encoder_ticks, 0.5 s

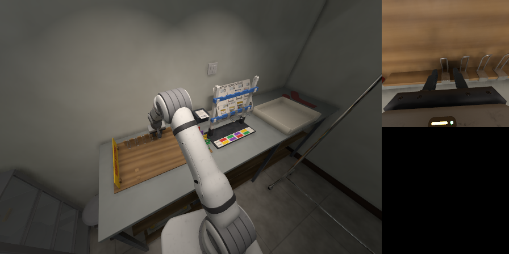R joints -18 46 88 -4 25 9, 715 202 59, 35 8 -93, -22 98 0, 39. Torso joints 526. Base. Head -14 41. Camera 5 129 715, 73 -18 -66, -24 -97 0
1846,2569,3053,1999,2332,2147,39,526,0,0,2048,1887,2518

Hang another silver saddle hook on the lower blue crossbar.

1847,2608,3034,1985,2302,2165,30,526,0,0,2048,1886,2518
